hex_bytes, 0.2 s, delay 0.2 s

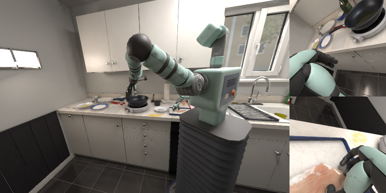R 355 512 1092, 5 100 1, -94 5 -33, 29, tips 13 11 90, 13 68 91, 5 37 62. L -103 195 743, 0 100 0, 57 0 -82, 81, tips 13 10 103, 18 -89 104, 3 -89 105. Base. Camera 527, -1 28 96, 100 5 0

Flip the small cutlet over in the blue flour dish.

803803830800800800A4F8008008008008008008008008008028047FE800800800000800800800800800800800800800800800800
